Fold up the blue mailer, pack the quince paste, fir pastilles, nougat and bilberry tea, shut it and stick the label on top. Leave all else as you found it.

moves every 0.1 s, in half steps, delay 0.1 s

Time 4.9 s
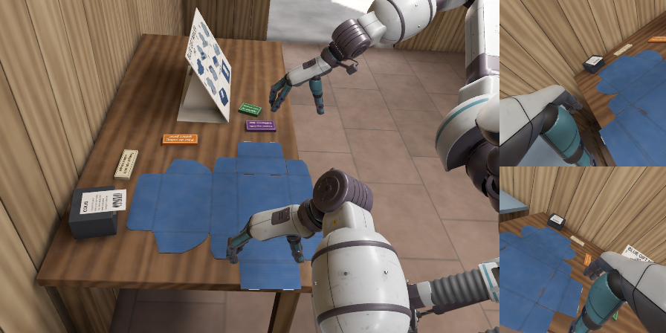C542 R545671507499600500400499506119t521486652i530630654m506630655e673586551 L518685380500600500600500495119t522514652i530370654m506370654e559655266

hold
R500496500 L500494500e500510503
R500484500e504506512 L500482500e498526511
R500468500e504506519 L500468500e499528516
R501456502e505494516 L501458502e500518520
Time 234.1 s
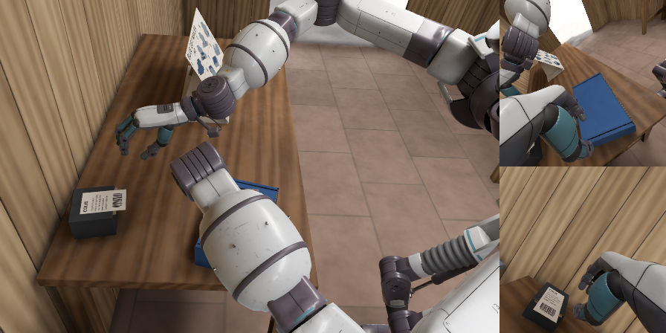C542 R434671447451587491415450483031t522533653i530584654m506584654e556600538 L489681396499599486491486401044t522474653i530410655m506410654e553643294

hold
hold
hold
hold
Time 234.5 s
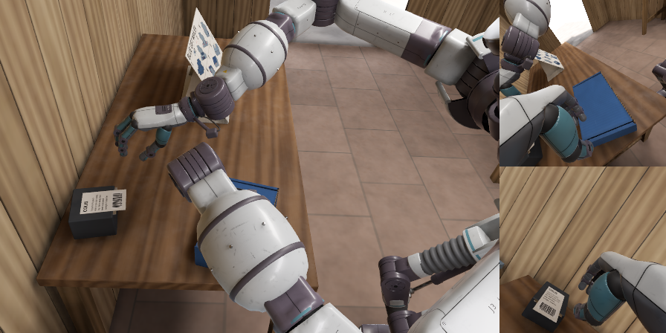C542 R433671447451587490415450483031t522533653i530584654m506584654e555600538 L488681396499599486491486401044t522474653i530410655m506410654e553643294

R497522500494488509500
R500540500489476518500
R501552504487472522500
R499546506488474524500e530632540
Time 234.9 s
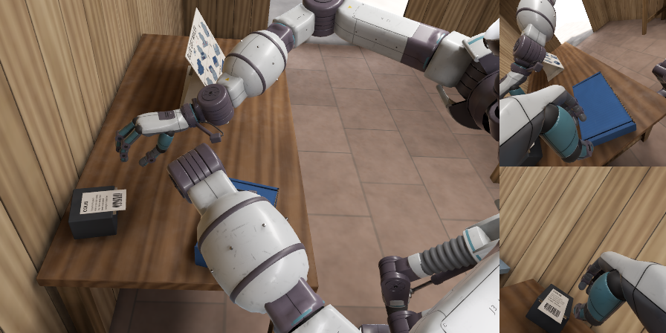C542 R433676446446582481422442477031t522533653i530584654m506584654e557610542 L488682396499599486491486401044t522474653i530410655m506410654e553643294

R501544504488476521500e532624529
R500536500489478518500e536626521
R502532499490480517500e538634511
R501532502491482514500e537632500
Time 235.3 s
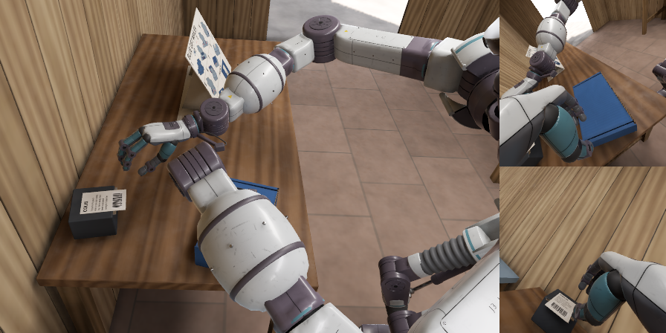C542 R433684445439572466435430469031t522533653i530584654m506584654e563634548 L488681396499599486491486401044t522474653i530410655m506410654e553643294

R498524504492486513500e538624491
R499518496492486513500e538632477
R500522500492488513500
R497524500494488512500
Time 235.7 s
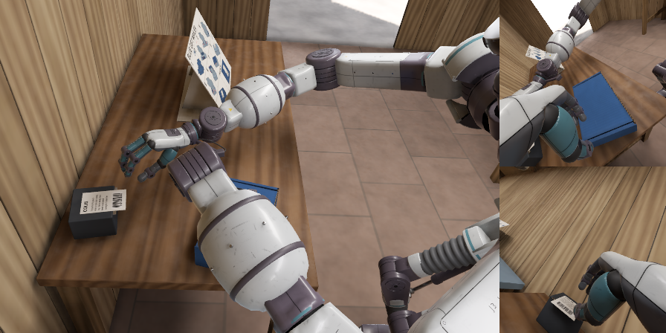C542 R433689445438564456446423465031t522533653i530584654m506584654e570659546 L488682396499599486491486401044t522474653i530410655m506410654e553643294

R498528504494488512500
R496532505492488513500
R495534506491488514500
R489538496489490516500
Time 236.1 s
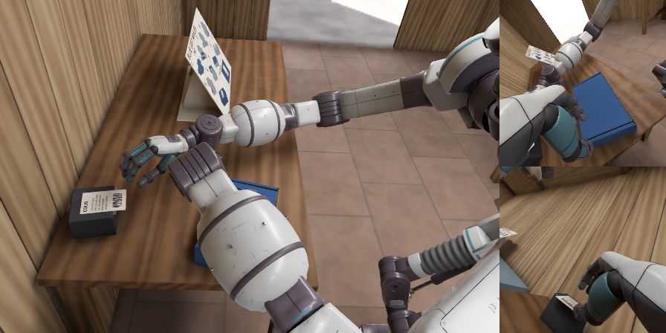C542 R432695445437557447456418464031t522533653i530584654m506584654e579688532 L488681396499599486491486401044t522474653i530410655m506410654e553643294

R482542486486494515500
R486532485490496510500
R494512492496500505500
hold
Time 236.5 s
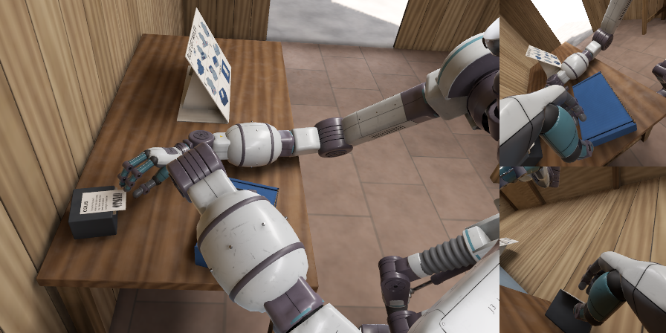C542 R429701443435547440465412468031t522533653i530584654m506584654e581703512 L488682396499599486491486401044t522474653i530410655m506410654e553643294

hold
hold
hold
R487506490
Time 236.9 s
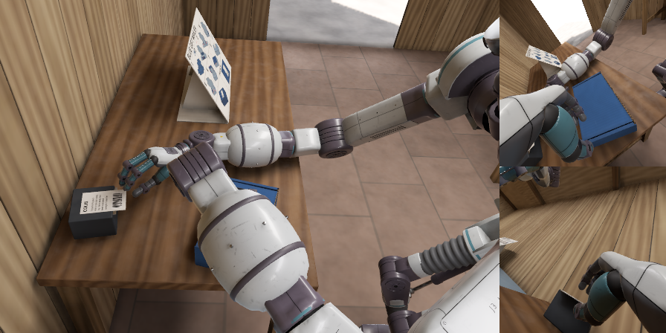C542 R429701443434547441465412468031t522533653i530584654m506584654e581704511 L488681396499599486491486401044t522474653i530410655m506410654e553643294

R478508481
R479506478
R484506485
R485502486
